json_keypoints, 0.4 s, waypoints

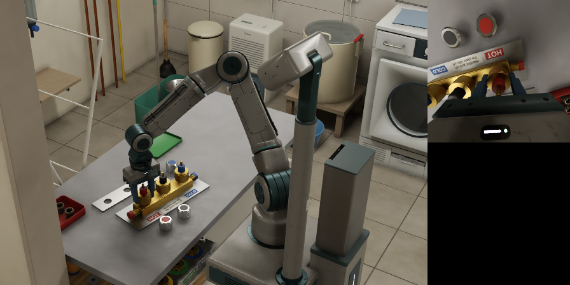R 478 113 67, 0 -1 -100, 36 93 -1, 46. Base. Camera -638 1404 1387, 46 -70 -55, -84 -55 0
{"arm": {"points": [478.2, 113.9, 186.8, 466.0, 82.3, 67.1, 489.7, 143.6, 66.5]}, "base": [0.0, 0.0, 0.000]}

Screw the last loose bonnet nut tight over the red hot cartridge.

{"arm": {"points": [478.7, 113.3, 186.6, 453.4, 99.2, 66.9, 502.1, 126.3, 66.4]}}
